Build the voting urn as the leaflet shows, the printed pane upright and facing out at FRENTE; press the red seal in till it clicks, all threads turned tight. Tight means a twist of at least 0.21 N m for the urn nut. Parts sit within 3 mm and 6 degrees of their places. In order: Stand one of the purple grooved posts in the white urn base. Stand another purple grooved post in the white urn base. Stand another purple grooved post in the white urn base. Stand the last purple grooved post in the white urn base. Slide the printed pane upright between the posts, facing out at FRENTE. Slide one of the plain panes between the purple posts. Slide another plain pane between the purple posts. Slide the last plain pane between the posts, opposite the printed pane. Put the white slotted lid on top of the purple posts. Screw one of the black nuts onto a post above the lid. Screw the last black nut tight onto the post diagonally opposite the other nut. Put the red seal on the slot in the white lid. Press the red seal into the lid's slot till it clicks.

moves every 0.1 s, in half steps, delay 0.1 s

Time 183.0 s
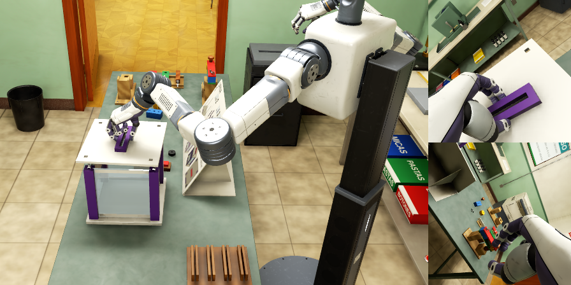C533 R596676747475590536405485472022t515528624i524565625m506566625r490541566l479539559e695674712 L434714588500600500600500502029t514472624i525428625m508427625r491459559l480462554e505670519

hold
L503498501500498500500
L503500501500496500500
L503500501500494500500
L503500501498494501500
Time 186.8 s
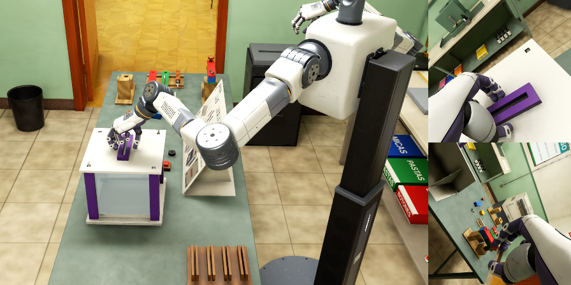C533 R596676747475590536405485472022t515528624i524565625m506566625r490541566l479539559e695675711 L435722588499600499600501507046t515481624i525420626m507419625r491459559l479462555e506675520

Lt500495500i499502500m499502500r500501505l500499502
Lt501478498i499507500m500509499r500501502l500499500
Lt503461491i498515497m500517496r500500498l500499499
Lt504454483i498522495m500522493l501500497
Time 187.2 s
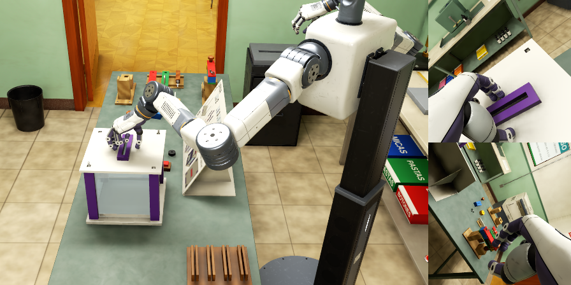C533 R596676747475590536405485472022t515528624i524565625m506566625r490541566l479539559e695674711 L435722588499600499600501507055t515488624i524420625m506417625r490460565l479461558e506675520

Lt499513502i501496500m500497501r500500502l500500502
L498500501t499517502i501495501r500500502l500500502
Lt499520502i501494501m500495502l500500502
Li500497500m500497501r500500501l500500501
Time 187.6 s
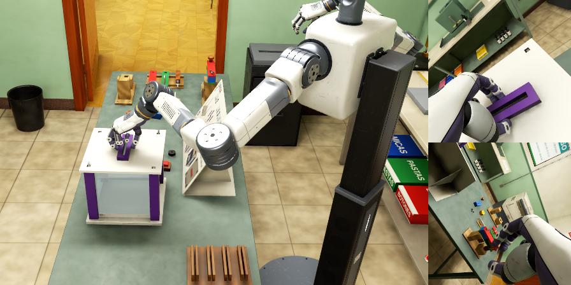C533 R596676747475590536405485472022t515528624i524565625m506566625r490541566l479539559e695674712 L435722588499600499600501507039t515478624i524424625m506423625r490460565l479461559e506675520

Lt500509500i500500499m500500501
L500492500t501491499i500504499m500504499
L500476500t502469495i499512499m499512497r500500498l500500498
L501450504502500499500t504451485i498521496m499520493r500500497l501500497
